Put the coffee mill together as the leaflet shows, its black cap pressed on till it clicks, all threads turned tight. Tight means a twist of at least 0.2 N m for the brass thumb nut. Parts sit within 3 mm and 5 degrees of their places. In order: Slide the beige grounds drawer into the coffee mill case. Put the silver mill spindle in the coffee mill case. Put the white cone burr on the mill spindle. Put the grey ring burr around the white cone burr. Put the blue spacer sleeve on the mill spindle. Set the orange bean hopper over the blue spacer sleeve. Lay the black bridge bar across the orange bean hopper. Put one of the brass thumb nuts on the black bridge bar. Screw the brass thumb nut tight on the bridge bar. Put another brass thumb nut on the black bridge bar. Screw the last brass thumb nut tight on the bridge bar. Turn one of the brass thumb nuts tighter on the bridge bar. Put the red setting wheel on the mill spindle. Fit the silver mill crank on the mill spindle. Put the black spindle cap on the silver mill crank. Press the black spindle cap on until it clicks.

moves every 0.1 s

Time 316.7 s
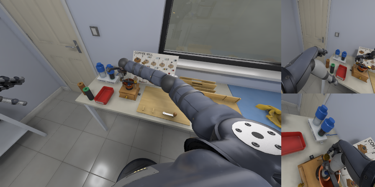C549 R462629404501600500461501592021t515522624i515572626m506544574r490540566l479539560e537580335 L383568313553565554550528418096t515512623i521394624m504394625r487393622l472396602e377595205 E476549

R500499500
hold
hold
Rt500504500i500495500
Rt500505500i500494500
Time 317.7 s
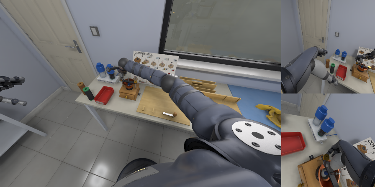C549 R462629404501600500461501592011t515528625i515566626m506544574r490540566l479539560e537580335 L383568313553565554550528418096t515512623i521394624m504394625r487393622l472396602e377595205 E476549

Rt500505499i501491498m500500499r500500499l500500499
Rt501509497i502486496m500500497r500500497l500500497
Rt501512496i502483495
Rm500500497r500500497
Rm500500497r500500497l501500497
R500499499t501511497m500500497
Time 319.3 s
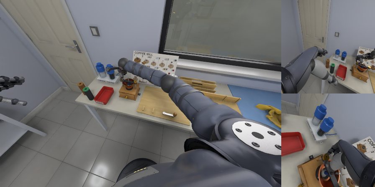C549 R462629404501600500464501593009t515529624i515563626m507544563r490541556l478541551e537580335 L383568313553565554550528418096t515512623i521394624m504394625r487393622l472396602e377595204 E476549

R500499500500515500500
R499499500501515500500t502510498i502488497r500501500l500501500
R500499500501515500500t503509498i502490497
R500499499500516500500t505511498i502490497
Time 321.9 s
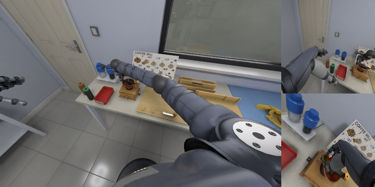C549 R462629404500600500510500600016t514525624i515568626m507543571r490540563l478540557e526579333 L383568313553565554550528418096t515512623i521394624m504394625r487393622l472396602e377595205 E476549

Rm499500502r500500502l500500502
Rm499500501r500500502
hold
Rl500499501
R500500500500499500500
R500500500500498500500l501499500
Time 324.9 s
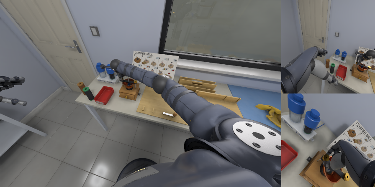C549 R462629404500600500508500600010t515528624i516562626m506544569r490540560l479540554e527579333 L383568313553565554550528418096t515512623i521394624m504394625r487393622l472396602e377595205 E476549

hold
Rm500500497r500501497l500500498
hold
Rm500500497l500501499
hold
Rm500501498r499501499l500501499
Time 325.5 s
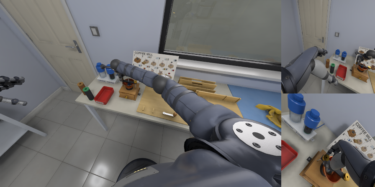C549 R462629404500600500508500600010t515528624i516562626m506545563r490541557l479541552e527579333 L383568313553565554550528418096t515512623i521394624m504394625r487393622l472396602e377595205 E476549

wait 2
Rt501508498i501493498
Rt500501500i500499500m500499500
Rt500499500i500501500r501500500
Rt500497500i500503500
Rt500496500i500503500
Ri500503500
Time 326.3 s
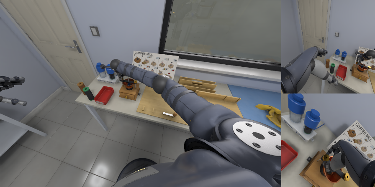C549 R462629404500600500508500600016t515524625i516565626m506544563r491542556l478541551e527579333 L383568313553565554550528418096t515512623i521394624m504394625r487393622l472396602e377595205 E476549

Rt500499500i499504500m500500502r499499502l500499502
Rt501501500m500499507r499499506l500498505
Rm500499509
hold
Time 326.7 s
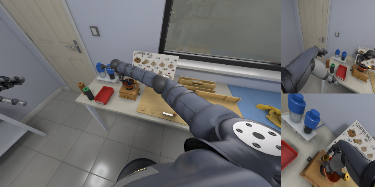C549 R462629404500600500508500600017t515524625i515569626m506543570r490540562l478539556e527579333 L383568313553565554550528418096t515512623i521394624m504394625r487393622l472396602e377595205 E476549

Rt500501500m500500505r500500502l501500502
Rr500500502
Rr500500502l501500502
Rm500501501r500500502l500500502
Rr500500502
Rr500500502l500500502
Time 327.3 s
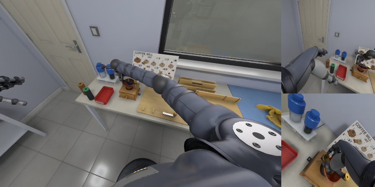C549 R462629404500600500508500600016t515525625i515569626m506543574r490540564l479539558e527579333 L383568313553565554550528418096t515512623i521394624m504394625r487393622l472396602e377595205 E476549

R500500500500499500500
hold
R501500500500499500500
hold
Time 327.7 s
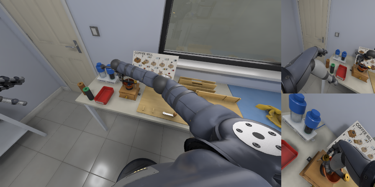C549 R462629404501600500506500600016t515525625i515569626m506544574r490540566l479539560e527579333 L383568313553565554550528418096t515512623i521394624m504394625r487393622l472396602e377595205 E476549

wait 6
Rt500506500i501493500
hold
Rt500503500i501493500
Rt500500499i500493499
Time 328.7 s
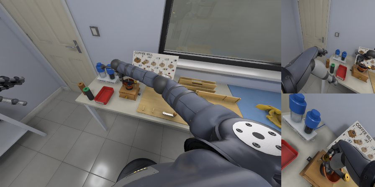C549 R462629404501600500506500600011t515527625i516564626m506544574r490540566l479539560e527579333 L383568313553565554550528418096t515512623i521394624m504394625r487393622l472396602e377595205 E476549

Rt500505498i500494498l500500499
Rt501511497i501490496m500500498r500500498l500500498
Rt501516496i502486495m500500497r500500497l501500497
Ri502487496
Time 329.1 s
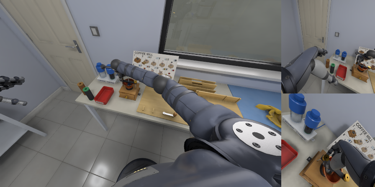C549 R462629404501600500506500600010t515527624i515561625m506544572r490540564l478539558e527579333 L383568313553565554550528418096t515512623i521394624m504394625r487393622l472396602e377595204 E476549

Rm500500497r500500497l501501497
Rm500500497r500500497
Rm500500497l501500498
Rm500500497r500500497l500500498
hold
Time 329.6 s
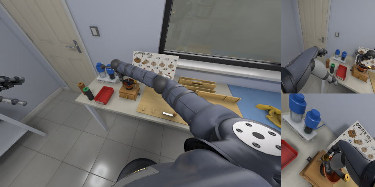C549 R462629404501600500506500600010t515528624i515562625m507544568r490540560l479540554e527579333 L383568313553565554550528418096t515512623i521394624m504394625r487393622l472396602e377595205 E476549

Rm500500497r500501497l500500498
hold
Rm500500497r500501498l500501498
hold
hold
Rm500501498r499501499l500501499
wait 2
R500500500500501500500
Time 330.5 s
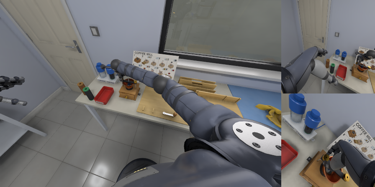C549 R462629404501600500506500600011t515528624i515562625m507545562r490542556l478542551e527579333 L383568313553565554550528418096t515512623i521394624m504394625r487393622l472396602e377595205 E476549

R500500500500505500500
R500499500500507500500
R500499500500508500500
R500500500500508500500
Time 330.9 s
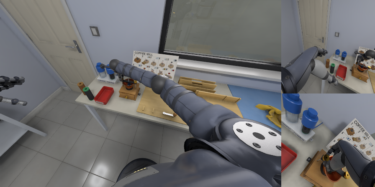C549 R462629404500600500515500599011t513528624i515562625m507545562r490542556l478542551e524578332 L383568313553565554550528418096t515512623i521394624m504394625r487393622l472396602e377595205 E476549

R500499500500508500500
R500499500500509500500
R501500500500509500500t505515497r500501499
R501499500500508500500
